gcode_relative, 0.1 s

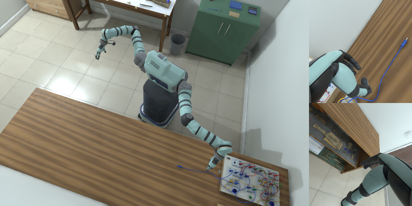R 244 -551 187, -1 -15 -99, 100 -1 -1, 81, tips 13 -10 103, 18 89 104, 3 90 105. L 504 662 153, 0 2 -100, -100 -10 0, 13, tips 14 -21 90, 14 -58 92, 5 -36 62. Base. Camera 910 379 1384, -41 -21 -89, -57 82 7

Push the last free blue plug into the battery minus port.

T2 G91 G1 X11.7 Y-15.1 Z-4.9 A-6.3 B-0.6 C1.2 S13.5
